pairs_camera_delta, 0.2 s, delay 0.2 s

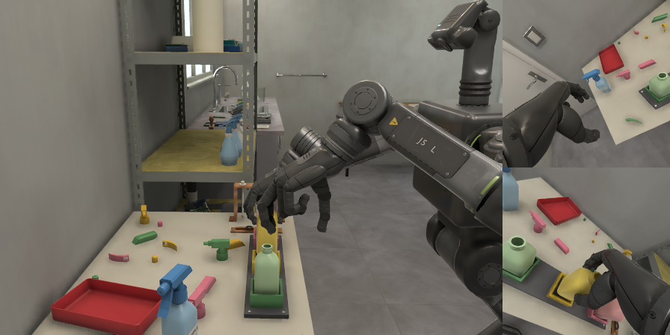R 39 133 1082, 0 97 26, -100 -1 3, 49, tips 15 12 125, 23 76 125, 6 76 125, -10 42 56, -22 41 51. L 76 94 695, 0 96 27, 100 1 -2, 68, tips 15 -5 124, 24 -88 125, 6 -89 125, -10 -40 66, -22 -39 59. Base. Camera 564, 0 -97 -26

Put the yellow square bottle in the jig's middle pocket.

R: position x=-1 y=+8 z=+3 rotation rx=+0.0 ry=-0.5 rz=-0.2 grip=-15 thumb thumb_x=+1 thumb_y=+19 thumb_z=-2 index index_x=-1 index_y=-9 index_z=-1 middle middle_x=+0 middle_y=-9 middle_z=-1 ring ring_x=+0 ring_y=-1 ring_z=+1 little little_x=+1 little_y=-1 little_z=+1 | L: position x=+0 y=+0 z=+0 rotation rx=-0.1 ry=+0.0 rz=+0.0 grip=+1 thumb thumb_x=+0 thumb_y=+0 thumb_z=+0 index index_x=+0 index_y=+0 index_z=+0 middle middle_x=+0 middle_y=+0 middle_z=+0 ring ring_x=+0 ring_y=+0 ring_z=+0 little little_x=+0 little_y=+0 little_z=+0 | base forward=+0 left=+0 turn_left=+0.0
